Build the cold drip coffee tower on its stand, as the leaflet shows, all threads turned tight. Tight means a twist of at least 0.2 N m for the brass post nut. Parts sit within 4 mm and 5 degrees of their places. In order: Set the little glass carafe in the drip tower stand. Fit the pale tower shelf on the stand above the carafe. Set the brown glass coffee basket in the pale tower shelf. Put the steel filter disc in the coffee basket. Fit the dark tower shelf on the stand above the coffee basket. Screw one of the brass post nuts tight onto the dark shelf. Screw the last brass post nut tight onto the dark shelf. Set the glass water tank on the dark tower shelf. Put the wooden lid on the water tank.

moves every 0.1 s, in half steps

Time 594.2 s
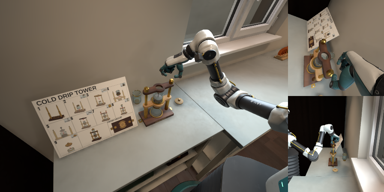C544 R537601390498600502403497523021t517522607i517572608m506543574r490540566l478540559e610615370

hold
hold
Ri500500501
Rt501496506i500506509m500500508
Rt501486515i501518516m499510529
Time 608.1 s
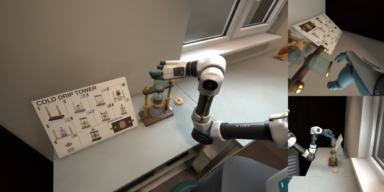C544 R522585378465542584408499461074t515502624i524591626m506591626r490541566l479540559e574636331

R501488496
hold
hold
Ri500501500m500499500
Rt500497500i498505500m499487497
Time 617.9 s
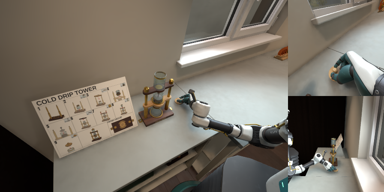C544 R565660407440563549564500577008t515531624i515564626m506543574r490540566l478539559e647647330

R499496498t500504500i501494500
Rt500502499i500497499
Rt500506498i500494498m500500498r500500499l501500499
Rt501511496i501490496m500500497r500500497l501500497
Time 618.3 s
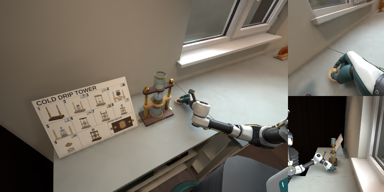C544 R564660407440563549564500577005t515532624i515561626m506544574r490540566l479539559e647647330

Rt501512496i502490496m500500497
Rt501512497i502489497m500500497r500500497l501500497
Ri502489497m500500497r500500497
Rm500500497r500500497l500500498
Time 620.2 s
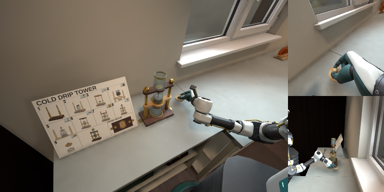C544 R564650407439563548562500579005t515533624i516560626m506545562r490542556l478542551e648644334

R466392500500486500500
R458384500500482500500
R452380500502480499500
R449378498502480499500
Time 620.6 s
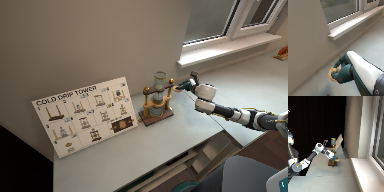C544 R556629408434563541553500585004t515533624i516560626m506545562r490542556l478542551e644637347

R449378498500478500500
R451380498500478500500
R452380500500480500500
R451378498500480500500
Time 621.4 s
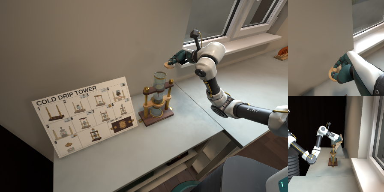C544 R536584405424563518523501597004t515533624i516560626m506545562r490542556l478542551e607626362

R449410448501462502500t502511496r500501500
R451434435502458499500
R458462423502456499500
R463480419500456500500
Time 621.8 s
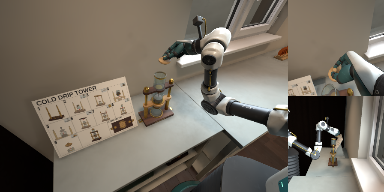C544 R527574392423564497496500600004t516533624i516560626m506545562r490543556l478542551e591620362

R468496422500460500500
R473506431500466500500
R481518451500478500500
R490526472498488501500
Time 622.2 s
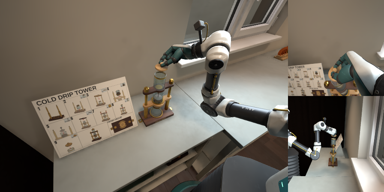C544 R522576380425564482476500597004t516533624i516560626m506545562r490543556l478542551e591621360

R497520488
R501508496500498500500
hold
hold
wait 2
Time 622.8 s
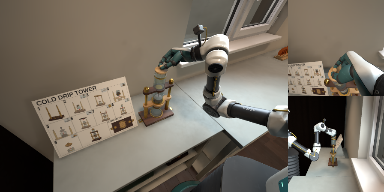C544 R522578380425564481475500597004t516533624i516560626m506545562r490543556l478542551e594623360

hold
R499498496
R498502494502500499500
R498506494504500499500
R500506494
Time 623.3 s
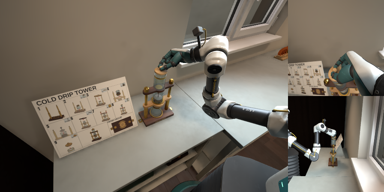C544 R522580379426564481475499597004t516533624i516560626m506545562r490543556l478542551e594624359

R500506494504500499500
R501506496
R499508496
R499508496
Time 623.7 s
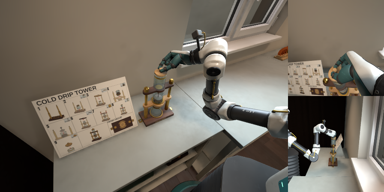C544 R522582379426565482475498597004t516533624i516560626m506545562r490543556l478542551e594626358

R499508496
R499508496
hold
R501502496
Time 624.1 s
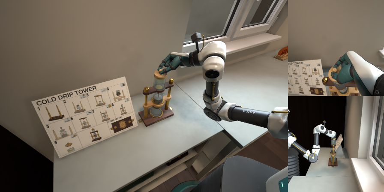C544 R522584379426565482475498597004t517533624i516560626m506545562r490543556l478542551e596628358

hold
hold
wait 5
Rt500505499i500494498
Rt500501500i500499500
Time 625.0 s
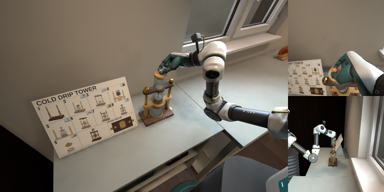C544 R522584379426565482475498597005t516533624i516560626m506545562r490543556l478542551e596628358

Rt500498500i500502500
Rt500496500i500504500
Rt500494500i500507500m500500502r500499502l500499501
Rm500497504r500498504l501497503
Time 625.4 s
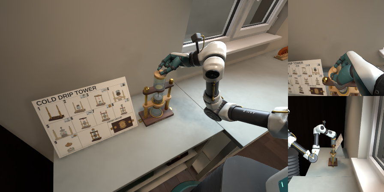C544 R522584379426565482475498597012t516529624i516565626m506545563r490542557l478542551e596628358

Rt499497500i499503500m500500505r500499503l500499504
Rt499499500m500500506r500499506l500499503
R505490496m500500506l501499505
R514480498m500501504r500499505
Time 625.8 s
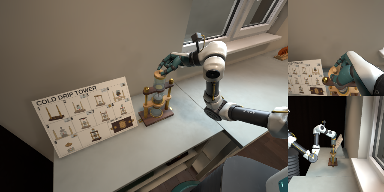C544 R523583379426565482475498597015t515526624i515568626m506544571r490540564l479539557e597627358

R523464501m500500502r500500502l501500503
R530448504m500500502r500500502
R526434503l500500501
R516424499m500500502
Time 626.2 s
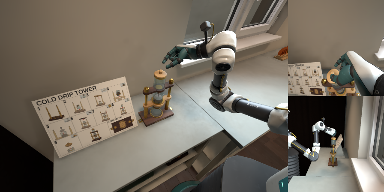C544 R528574380426565482475498597015t515526624i515568626m506544573r490540566l479539559e603619366

R507430496
R500444494
R499464496
hold
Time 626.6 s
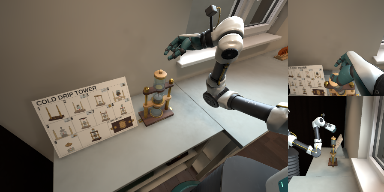C544 R528565380426565482475498597015t515526624i515568626m507544574r490540566l479539559e593612367

R501492498
hold
hold
hold
hold
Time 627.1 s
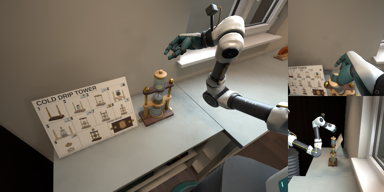C544 R528565380426565482475498597015t515526624i515568626m507544574r490540566l479539559e593612367

hold
hold
hold
hold
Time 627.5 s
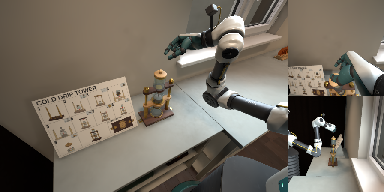C544 R528565380426565482475498597015t515526624i515568626m507544574r490540566l479539559e593612367

hold
hold
hold
hold
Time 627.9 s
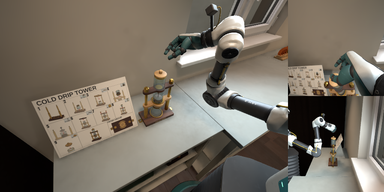C544 R528565380426565482475498597015t515526624i515568626m507544574r490540566l479539559e593612367

done
